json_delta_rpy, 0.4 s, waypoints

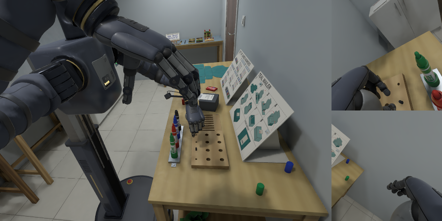R 410 -380 519, 0 0 -100, 100 0 0, 96, tips 15 -12 123, 21 106 124, 4 106 125, -13 107 122, -28 104 102. L 450 4 122, 0 0 -100, -23 97 0, 7, tips 15 -31 124, 15 -63 125, 6 -43 74, -10 -40 66, -21 -39 60. Base. Camera 475 -653 657, -17 84 -52, 98 12 -13

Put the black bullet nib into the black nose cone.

{"right": {"position": {"x": 0.0, "y": 0.1, "z": -0.1}}, "left": {"position": {"x": 14.1, "y": -14.2, "z": -67.5}, "thumb": {"thumb_x": 0.1, "thumb_y": 0.0, "thumb_z": 0.0}, "index": {"index_x": -0.1, "index_y": 0.0, "index_z": 0.0}, "middle": {"middle_x": -0.1, "middle_y": -0.1, "middle_z": 0.2}, "ring": {"ring_x": 0.0, "ring_y": 0.0, "ring_z": -0.6}, "little": {"little_x": 0.4, "little_y": 0.3, "little_z": 0.1}}, "base": {"forward": -0.1, "left": 0.0, "turn_left": 0.0}}
